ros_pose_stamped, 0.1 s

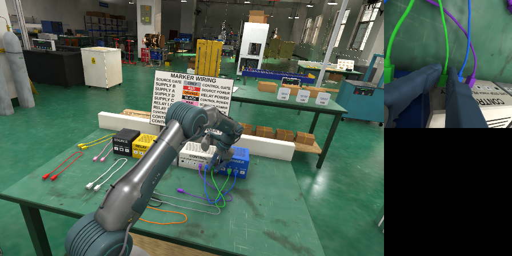R 575 -348 846, 7 29 -95, 20 93 30, 14. Base. Camera -338 -197 1481, 91 -3 -41, 0 -100 8
pose: {position: {x: 0.5751, y: -0.3475, z: 0.8461}, orientation: {x: 0.104, y: 0.983, z: 0.149, w: 0.018}}
gripper: {position: 0.0135}
base: {forward: 0.0000, left: 0.0000, turn_left: 0.000}

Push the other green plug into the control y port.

pose: {position: {x: 0.5770, y: -0.3476, z: 0.8468}, orientation: {x: 0.104, y: 0.983, z: 0.150, w: 0.017}}
gripper: {position: 0.0237}
base: {forward: -0.0002, left: 0.0000, turn_left: -0.001}
